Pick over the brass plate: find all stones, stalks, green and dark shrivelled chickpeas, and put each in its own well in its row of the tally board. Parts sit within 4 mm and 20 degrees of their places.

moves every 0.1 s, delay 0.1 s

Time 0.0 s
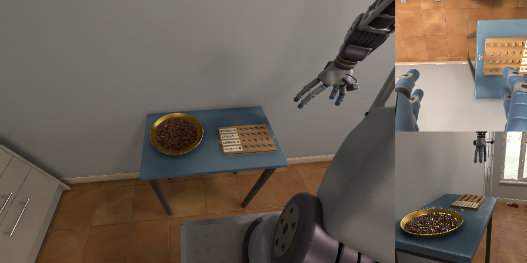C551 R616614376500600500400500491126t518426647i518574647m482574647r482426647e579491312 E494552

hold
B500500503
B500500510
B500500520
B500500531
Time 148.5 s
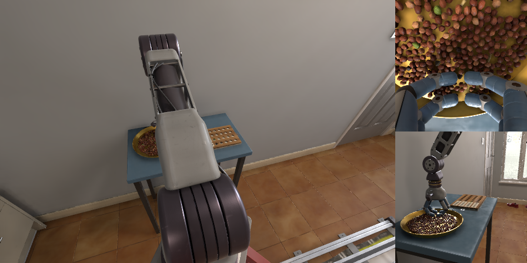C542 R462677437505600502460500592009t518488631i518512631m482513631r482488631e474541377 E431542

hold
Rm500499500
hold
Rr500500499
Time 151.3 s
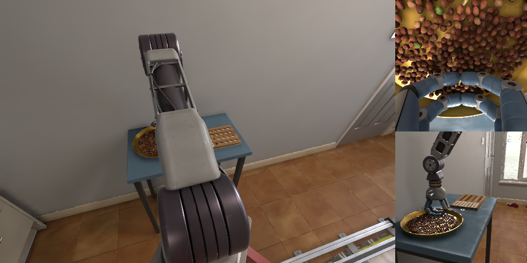C542 R462677437505600502460500592000t518492630i518507630m482506631r482494631e474541377 E431542

Rt500498500i500504501m500504499r500495499
Rt500497501m500504500r500495500
Ri500504501m500504500r500495500
Ri500503501r500496500
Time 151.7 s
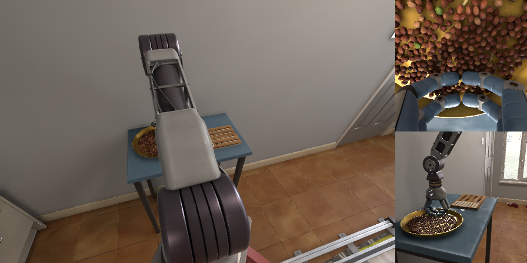C542 R462677437505600502460500592004t518490630i518510630m482510630r482490630e474541377 E431542

Ri500503501m500502500
hold
hold
Rm500501501r500500501
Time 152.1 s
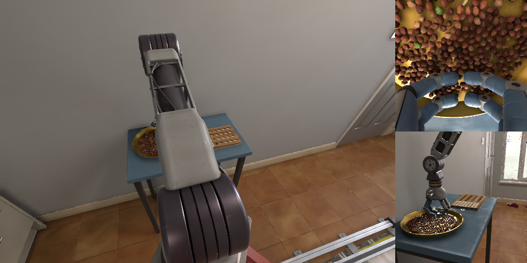C542 R462677437505600502460500592007t518489631i518512631m482512630r482487630e474541377 E431542

Rr500501501
Rm500500501
Rt500499500r500502500
Ri500500501
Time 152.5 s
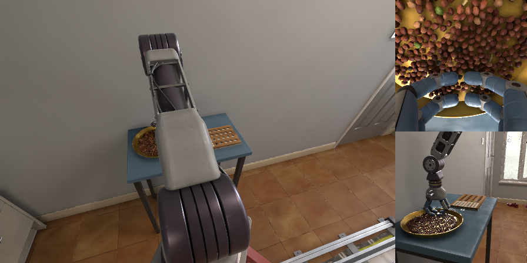C542 R462677437505600502460500592007t518489631i518512631m482512631r482488631e474541377 E431542

hold
Rm500499500
hold
hold
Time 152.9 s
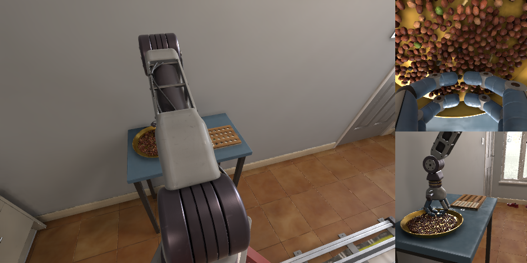C542 R462677437505600502460500592007t518488630i518511631m482511631r482490631e474541377 E431542

hold
hold
hold
Rt500500501r500499500
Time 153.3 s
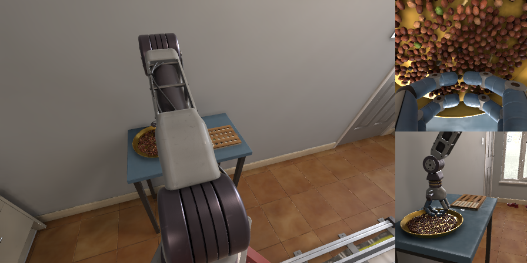C542 R462677437505600502460500592007t518488630i518511631m482511631r482490631e474541377 E431542

hold
Rt500501500
Rt500501500
R500501500
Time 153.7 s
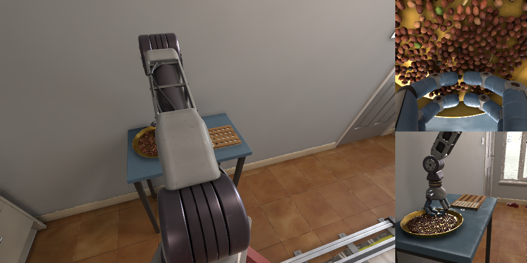C542 R462677437505600502460500592006t518489631i518511631m482511631r482489630e474541377 E431542

hold
Rm500500499
hold
Ri500500501
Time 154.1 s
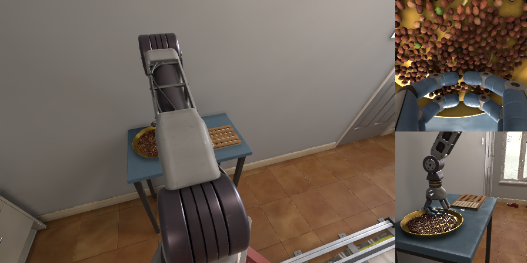C542 R462677437505600502460500592006t518490631i518511631m482511630r482489630e474541377 E431542

Ri500500501
Rt500499501i500500501m500500501
Ri500501500r500500501
Ri500501500
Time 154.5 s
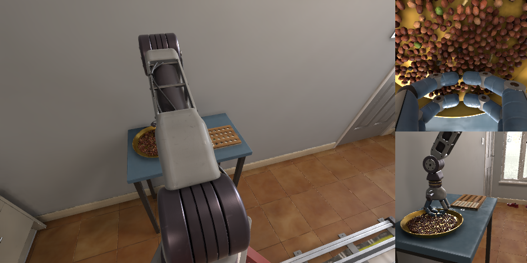C542 R462677437505600502460500592005t518489631i518510631m482511630r482489630e474541377 E431542

Rt500499500
hold
hold
R501501499m500501500
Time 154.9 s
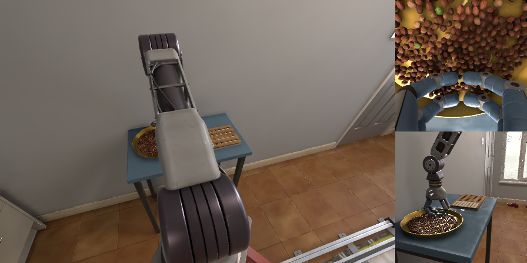C542 R462677437505600502460500592006t518489631i518511630m482511631r482489631e474541377 E431542

hold
R501502499
Rr500500499
hold
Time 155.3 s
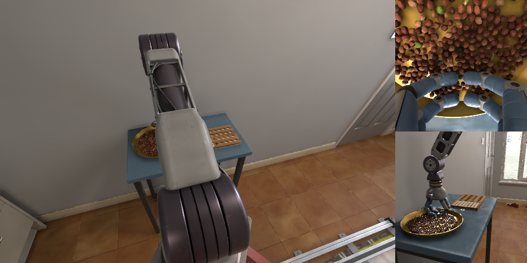C542 R462677436505600503460500591006t518489630i518511630m482511630r482489631e474540377 E431542

R500502500t500500501i500500501m500499501r500501500
Rt500504500i500496500m500496500r500504500
Rt500505500i500495500m500495500
Rm500495500r500505500
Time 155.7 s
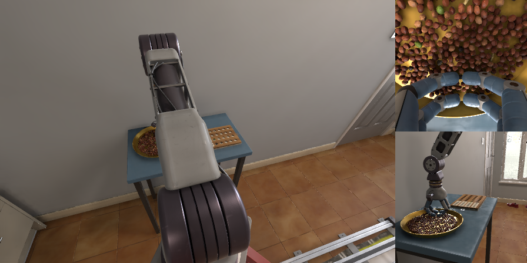C542 R462677436505600502460500591004t518490630i518510630m482510631r482490630e474541377 E431542

Rt500499500i500501500m500495500r500504500
Ri500501500m500495500r500505500
Rm500494500r500505500
Rm500494499r500506499
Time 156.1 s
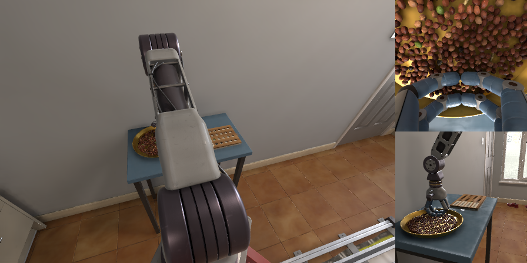C542 R462677436505600502460500591001t518491630i518508630m482506632r482494631e474540377 E431542

Rt500501500i500499500m500496497r500503498
Rt500502499i500498499m500495496r500505496
hold
hold
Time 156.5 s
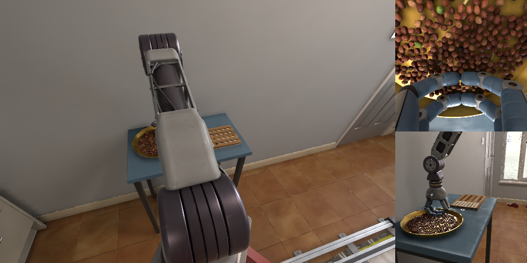C542 R462677436505600503460500591000t518491630i518507629m482506632r482494631e474541377 E431542

hold
hold
hold
hold
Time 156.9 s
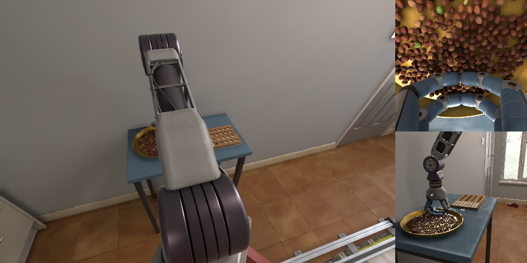C542 R462677436505600503460500591000t518492630i518507629m482506631r482494631e474541377 E431542

hold
hold
hold
hold
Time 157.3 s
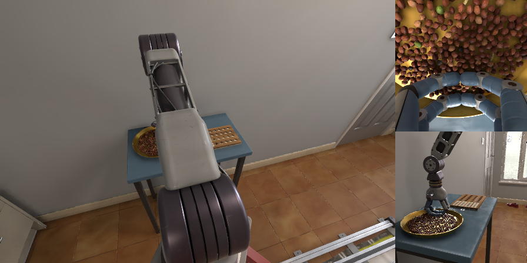C542 R462677436505600503460500591000t518492630i518507629m482506631r482494631e474541377 E431542

hold
hold
hold
hold
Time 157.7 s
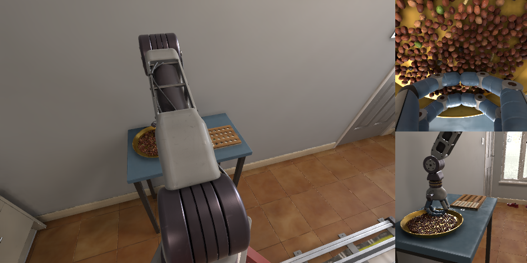C542 R462677436505600503460500591000t518492630i518507629m482506631r482494631e474541377 E431542

hold
hold
hold
hold
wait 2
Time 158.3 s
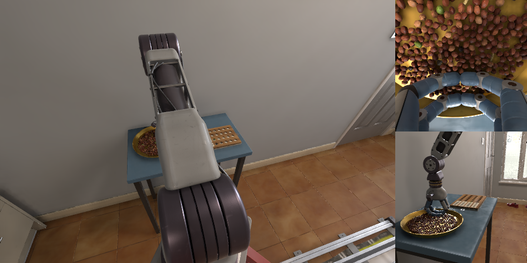C542 R462677436505600503460500591000t518492630i518507629m482506631r482494631e474541377 E431542

hold
hold
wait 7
R500501499t500501500r500504498
R500500499t500499500i500501501m500499498r500501498
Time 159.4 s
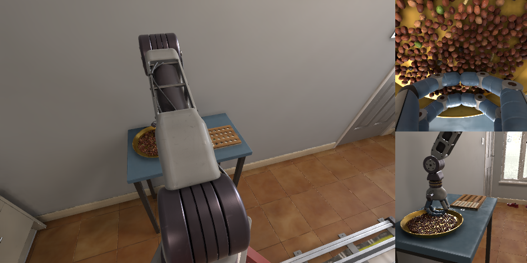C542 R462677436505600503460500591000t518492630i518507629m482506631r482494631e474541377 E431542

Rt500497501i500504502m500503499r500497499
Rt500496501i500505502m500506499r500494499
Rt500496501i500505502m500506500r500494500
Ri500505501m500506500
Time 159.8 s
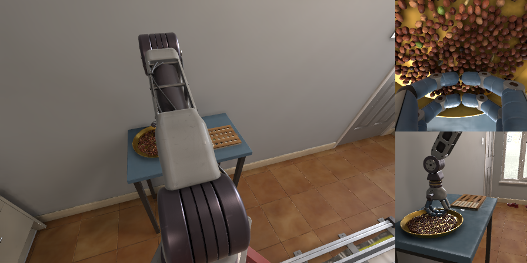C542 R462677436505600502460500591005t518489630i518510630m482509630r482490630e474540377 E431542

Rm500503501r500498501
Rm500501500
Ri500502501
hold
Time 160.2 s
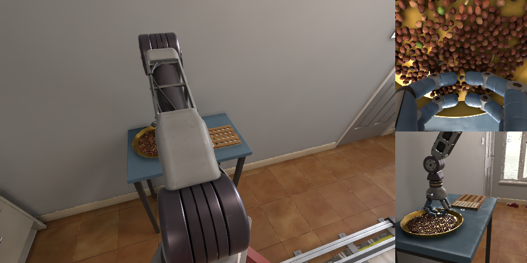C542 R462677436505600502460500591010t518487630i518513630m482513631r482487631e474540377 E431542

hold
Rr500501500
Ri500500501
hold
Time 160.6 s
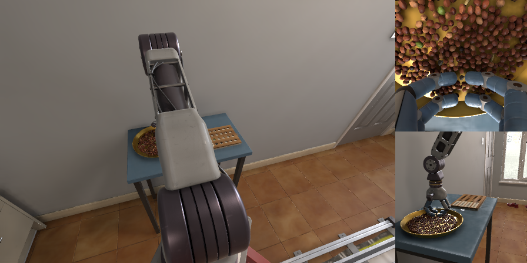C542 R462677436505600502460500591010t518487631i518513631m482513630r482488631e474540377 E431542

hold
hold
Rr500499500
hold
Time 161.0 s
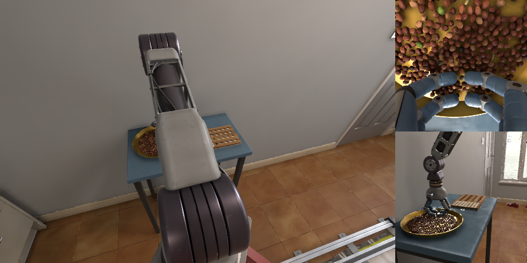C542 R462677436505600502460500591010t518487631i518513631m482513630r482488630e474540377 E431542

hold
Ri500500501
hold
Rt500501500
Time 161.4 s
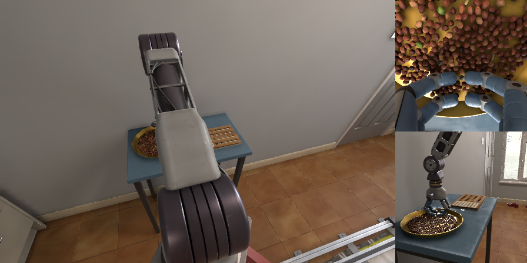C542 R462677436505600502460500591009t518487631i518512631m482513630r482488630e474540377 E431542

hold
Rt500501501
Rt500500501
Ri500501500
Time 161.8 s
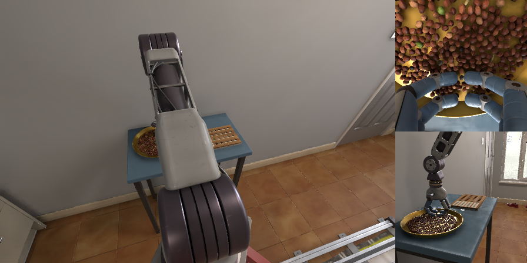C542 R462677436505600502460500591008t518488631i518512631m482513630r482488630e474540377 E431542

hold
hold
Rt500499500
hold
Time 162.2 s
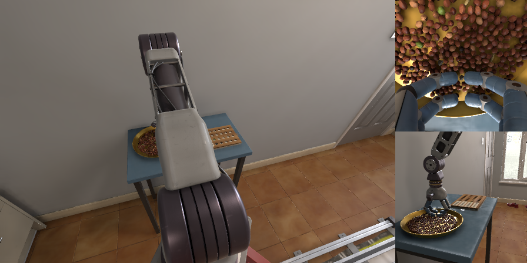C542 R462677436505600502460500591008t518488631i518512630m482513630r482488630e474540377 E431542

hold
hold
hold
hold
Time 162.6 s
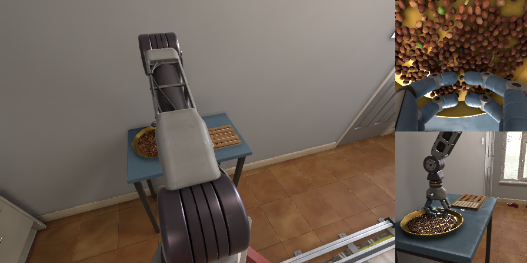C542 R462677436505600502460500591009t518488631i518512630m482513630r482488630e474540377 E431542

hold
hold
hold
hold
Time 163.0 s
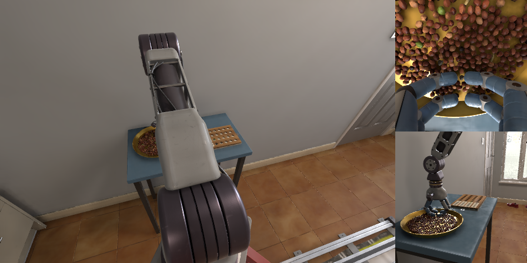C542 R462677436505600502460500591009t518488631i518512630m482513630r482488630e474540377 E431542

hold
hold
R501500502
R501500503
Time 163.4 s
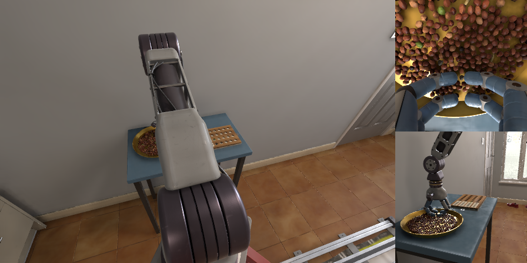C542 R462677436505600502460500591009t518488631i518512630m482513630r482488630e474540377 E431542

R500502502
R500503501
Rm500500501
R501502500t500501500i500499501m500499501r500501500
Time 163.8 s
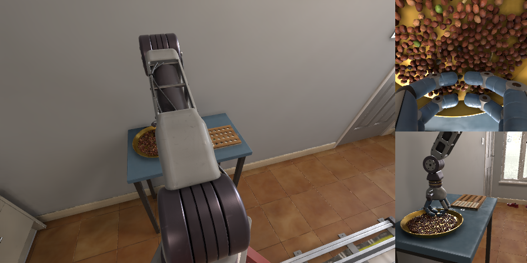C542 R462677437505600502459500591009t518488630i518512630m482512630r482488630e474541377 E431542

Rt500505500i500495500m500496500r500505500
Rm500495500
R500502500t500504500i500495500m500495500r500505500
Rt500498500i500501500m500496500r500505500
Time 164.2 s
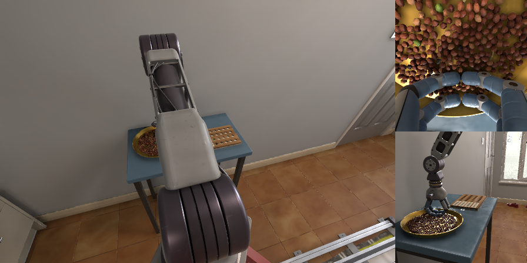C542 R463677437505600503459500591001t518492630i518509630m482509630r482491630e474541377 E431542

Rm500496500
Rm500495500r500505500
Rt500499501i500501501r500505500
Rm500494499r500506499
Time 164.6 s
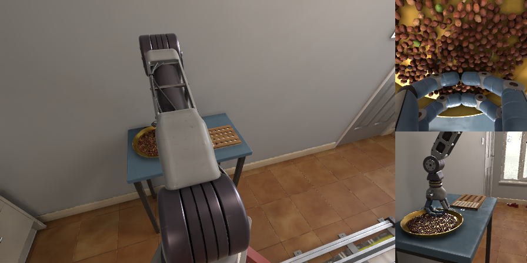C542 R463677437505600502460500591003t518490630i518509630m482506632r482494632e474541377 E431542

Rt500501500i500499500m500496497r500504497
Rt500502499i500497499m500495496r500505496
hold
hold
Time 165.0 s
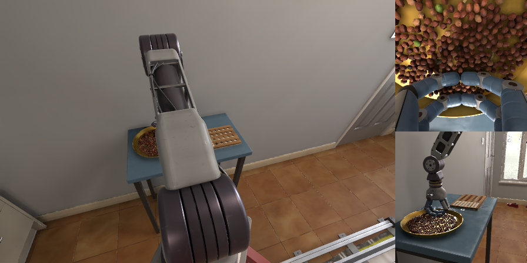C542 R463677437505600502460500591001t518491630i518508629m482506632r482494631e474541377 E431542

hold
hold
R500499500
R500497500
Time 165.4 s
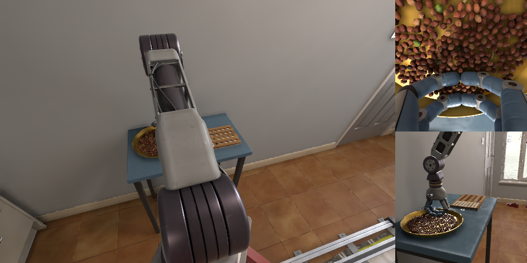C542 R463677437505600502460500591000t518491630i518507629m482506631r482494631e474541377 E431542

R500496500
R500496500
R500494500
R500491500
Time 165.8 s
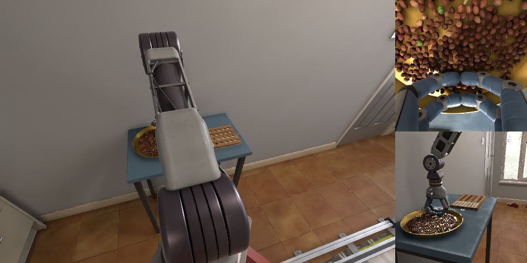C542 R463675437505600502460500591000t518491630i518507629m482506631r482494631e475540377 E431542

R500488500
R500488500
R500493500
hold
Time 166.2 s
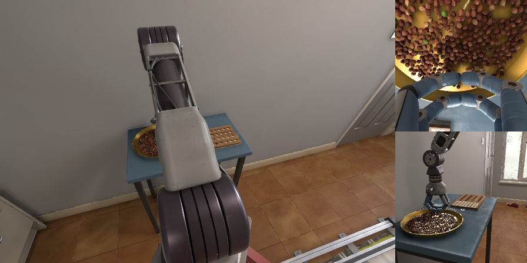C542 R463671437505600503460500591000t518491630i518507629m482506631r482494631e475536376 E431542

hold
R508497501500506500500
R518494502500513500500
R530493502500522501500
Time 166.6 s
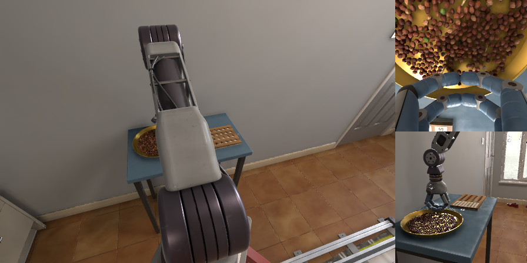C542 R464670437506600502463500593000t518491630i518507629m482506631r482494631e476535376 E431542

R538494502500530501500
R546495502500534500500
R549496503500535500500
R551498504500535500500
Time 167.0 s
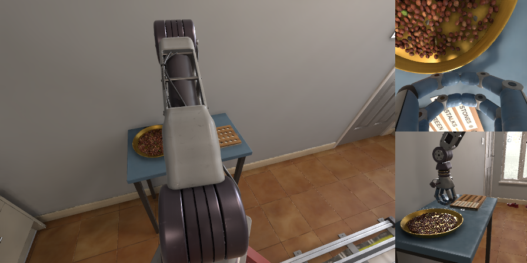C542 R480667437505600500503500600000t518491630i518507629m482506631r482494631e486533377 E431542

R551499505500534500500
R550500505500534500500
R549501505500534500500
R548503505500534500500
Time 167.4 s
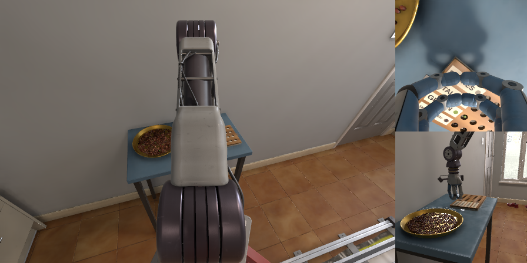C542 R505667439504600497559500581000t518491630i518507629m482506631r482494631e500533378 E431542

R548504505500534500500
R546506506500535499500
R542508506500534499500
R534510505500528500500
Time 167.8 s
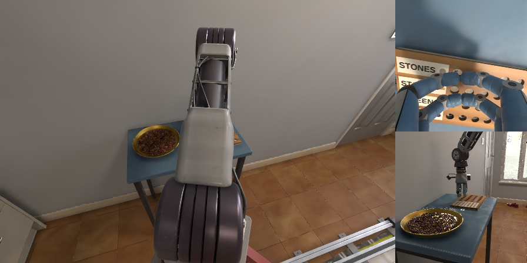C542 R525669442502600495592500540000t518491630i518507629m482506631r482494631e513537379 E431542

R525510504501522500500
R514510503501514500500
R507507501500507500500
R502504501500503499500
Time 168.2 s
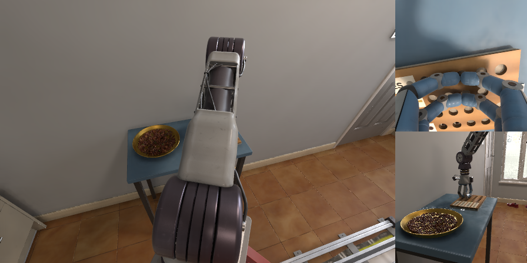C542 R534673443500600495599500513000t518491630i518507629m482506631r482494631e521543380 E431542

R500501500
hold
hold
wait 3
R499499500500500501500t500501500i500499500m500497499r500503499
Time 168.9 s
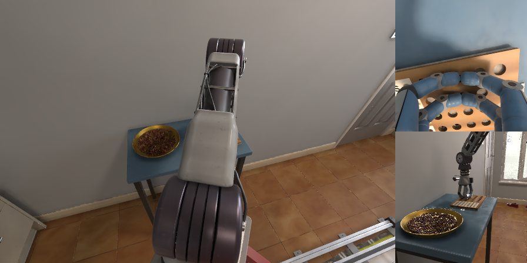C542 R535674443501600495599500510000t518491630i518507629m482506631r482494631e521544380 E431542

Rt500501500i500499500m500499500r500501500
Rt500499500i500501500m500501500r500499500
hold
Rt500498500i500502500m500501499r500499499
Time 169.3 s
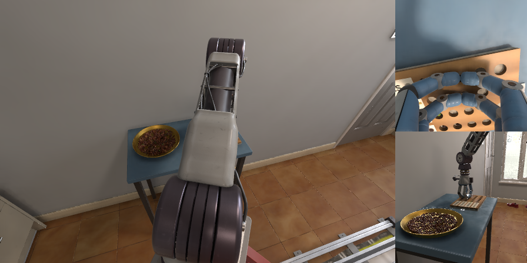C542 R534673443500600495599500510000t518491630i518507630m482507632r482493632e521544380 E431542

Rt500498500i500503500m500504499r500496499
hold
Rt500500501i500502501
R500499500m500501500
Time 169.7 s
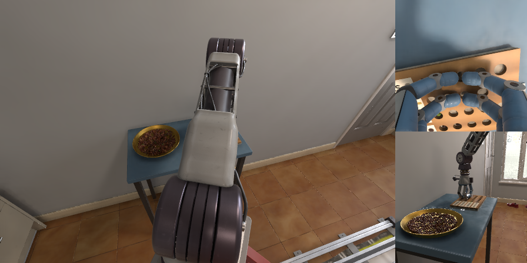C542 R534673443500600495599500510005t518489630i518510630m482510631r482490631e521544380 E431542

R500496499
R500493499
R501490500
R500491501
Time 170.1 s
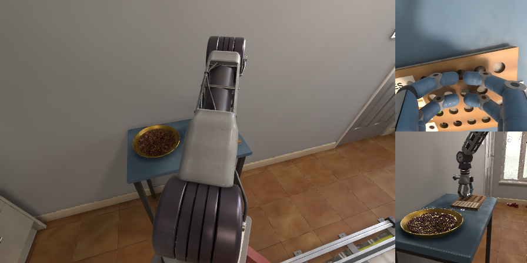C542 R534672443500600495599500510005t518489631i518511630m482511631r482489631e521543380 E431542

hold
hold
hold
R495496499500501500500t500502500i500498500m500498500r500502500
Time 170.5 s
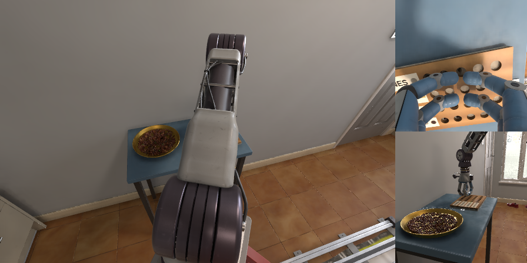C542 R534670443500600495599500510005t518489631i518511630m482511631r482489631e521541379 E431542

R488492499500502500500t500505500i500495500m500495500r500505500
R477491499500504499500t500505500m500495500r500505500
R467492499500506499500t500505500i500495500m500495500r500505500
R457493498500507500500t500503497i500494496m500494496r500506496
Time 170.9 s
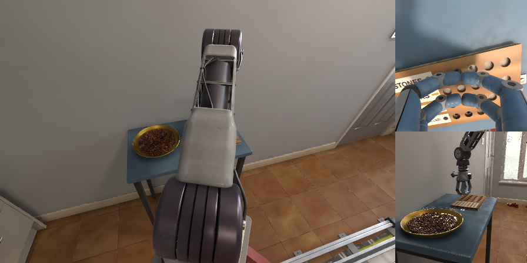C542 R527667443501600495600500506000t518494631i518507631m482507631r482493631e517538379 E431542

R451495497500507500500t500505496i500491495m500491495r500509495
R447497498500506500500t500502498i500496498m500496498r500504498
R447499498500506500500
R447502498500507500500
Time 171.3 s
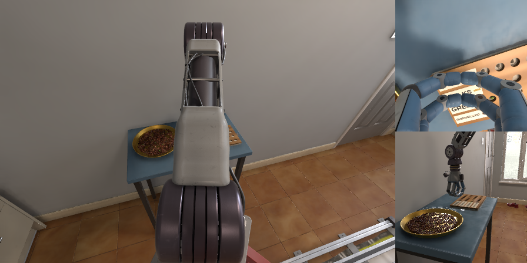C542 R505665442501600495600499496000t518494630i518506630m482506631r482494631e505534379 E431542

R447503497500507501500m500497498r500503498
R447504497500506501500i500497498
R448504498500506500500
R447506498500506500500t500502499
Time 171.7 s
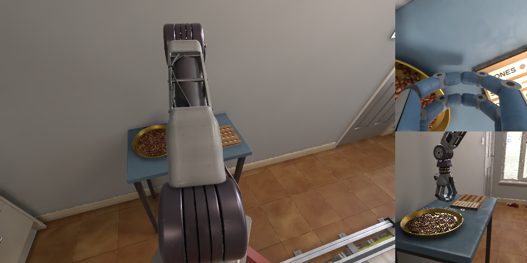C542 R482666441500600495599499486000t518494631i518506631m482506631r482494631e491535378 E431542

R449507498500506500500
R454508498500506500500r500502498
R461508499500505501500t500501498i500498498m500498498
R472508499
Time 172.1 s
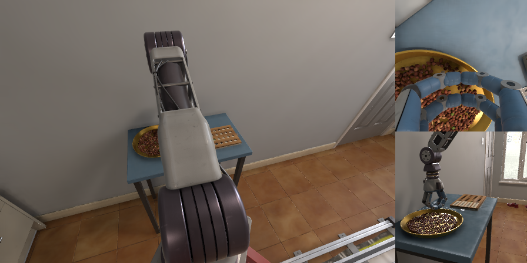C542 R461669440500600495597499477000t518494631i518506631m482506631r482493630e478539378 E431542

R482508499500501500500
R492505500t500501499
hold
Ri500498499
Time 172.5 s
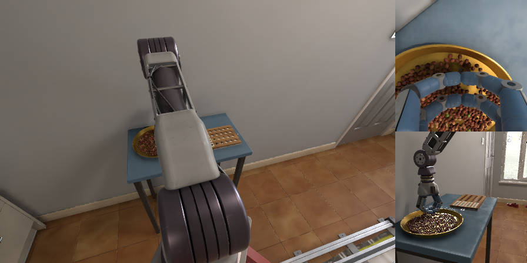C542 R454672440500600495597499475000t518493630i518506630m482506630r482493630e473543378 E431542

R500500499
R500501499
R500504500504498500500
R500508500507496499500
